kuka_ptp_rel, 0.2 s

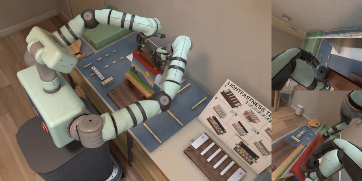R joints 87 33 -42 54 145 -118 -3, 551 -70 322, -22 -1 -98, 0 100 -1, 41, tips 12 13 105, 18 67 105, 4 67 105. L joints 120 24 -102 56 151 -134 159, 556 77 333, -22 0 -98, -41 -91 9, 42, tips 13 -12 104, 17 -66 105, 3 -66 105. Torso joints 275. Base. Camera -46 -626 1192, 37 45 -81, 78 -62 1

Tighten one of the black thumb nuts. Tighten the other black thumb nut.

R: GRIP(41.7)
L: PTP_REL {A1 -0.48, A2 0.46, A3 -0.14, A4 1.77, A5 -0.68, A6 1.20, A7 0.76}
L: GRIP(41.6)
